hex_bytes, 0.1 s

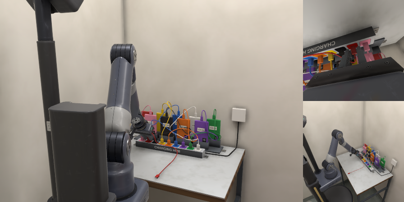R -25 532 1430, 29 75 59, -90 -1 44, 23. Base. Camera 590, 0 22 97, 100 1 0

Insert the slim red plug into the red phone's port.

7FC7FE7A1800800800C5E800800800
